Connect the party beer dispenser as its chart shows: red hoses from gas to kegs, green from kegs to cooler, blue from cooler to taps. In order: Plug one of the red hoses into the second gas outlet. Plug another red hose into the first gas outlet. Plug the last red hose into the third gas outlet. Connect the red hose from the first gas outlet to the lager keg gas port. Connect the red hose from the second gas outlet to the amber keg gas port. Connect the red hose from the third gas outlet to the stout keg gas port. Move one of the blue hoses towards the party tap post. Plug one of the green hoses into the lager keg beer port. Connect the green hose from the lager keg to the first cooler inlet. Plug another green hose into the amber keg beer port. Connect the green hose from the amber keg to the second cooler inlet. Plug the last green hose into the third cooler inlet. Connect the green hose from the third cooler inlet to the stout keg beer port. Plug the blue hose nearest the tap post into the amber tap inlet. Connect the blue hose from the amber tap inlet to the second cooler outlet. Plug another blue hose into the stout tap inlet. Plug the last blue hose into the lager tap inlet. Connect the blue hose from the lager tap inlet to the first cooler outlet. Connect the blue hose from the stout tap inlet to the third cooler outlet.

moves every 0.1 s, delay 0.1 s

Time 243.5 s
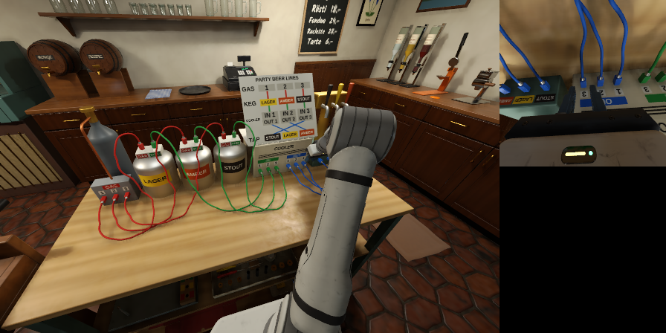C536 R577624429486586548404500472027e551536322

R512462458
R512464461
R511467465
R508476474
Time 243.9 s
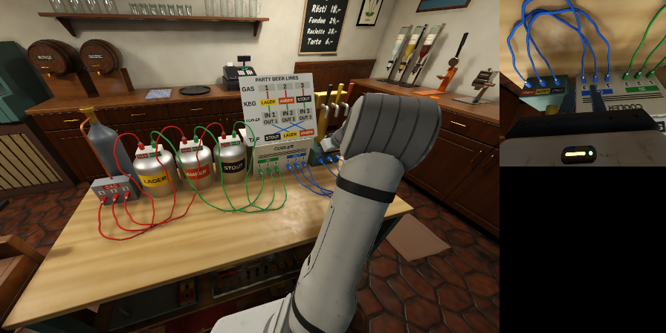C536 R582606410486586549404500472027e547526302

R505485484
R502494493
hold
hold
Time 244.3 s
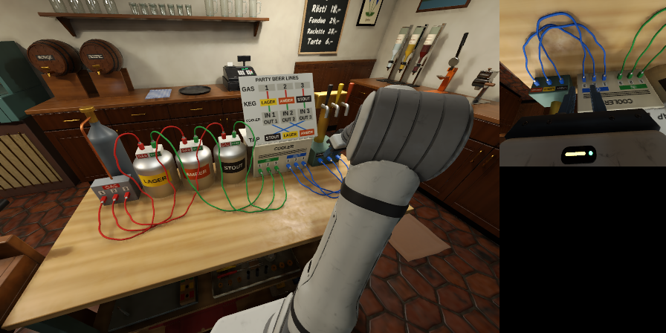C536 R584600404486586549404500472027e546524298

hold
hold
hold
hold
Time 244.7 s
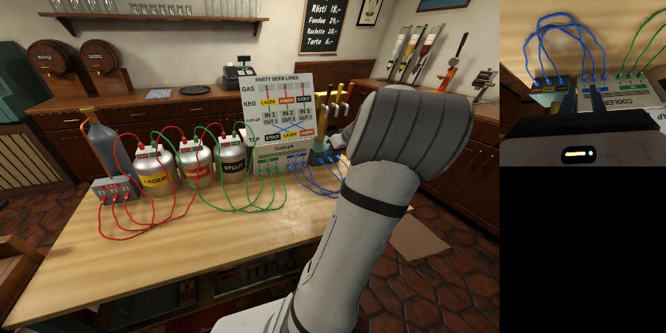C536 R584601404486586548404500472027e546524298

hold
hold
hold
hold
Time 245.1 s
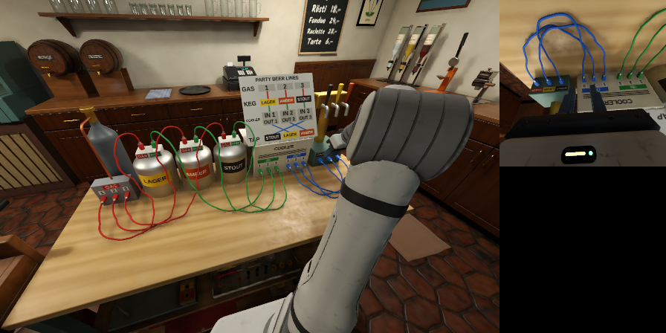C536 R584601404486586548404500472027e546525298

done
